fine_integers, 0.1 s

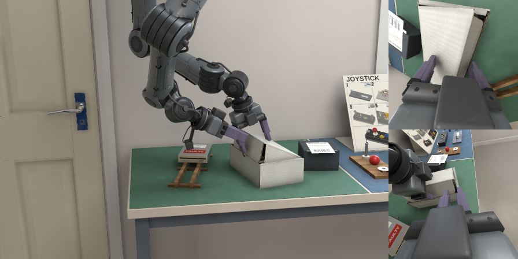R 145 -80 174, 84 -28 -46, -33 -94 -2, 20. L 260 -19 116, 31 -10 -94, -90 29 -33, 82. Base. Camera -772 -1145 584, 55 79 -27, 81 -58 -2
14481,-8041,17384,25170,-4477,15427,2001,26023,-1886,11575,-17234,23529,-3972,8205,0,0,0

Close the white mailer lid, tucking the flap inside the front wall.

14511,-8049,17397,25153,-4473,15450,2000,25635,-1753,11384,-17607,24016,-3021,9400,2,2,0
